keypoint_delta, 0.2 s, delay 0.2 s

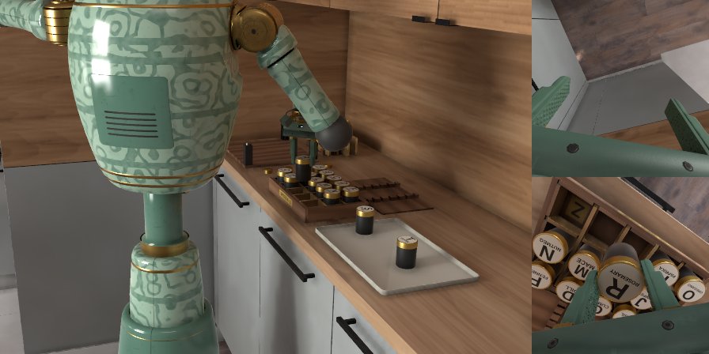R 114 531 1854, 2 100 -1, -90 2 44, 47. L -530 311 2082, 0 100 0, -98 0 20, 110. Base. Camera 674, 0 30 95, 100 -1 0

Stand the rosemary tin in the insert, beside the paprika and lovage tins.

R487499517494501504505500499 L500500500500500499500499499 B500500500
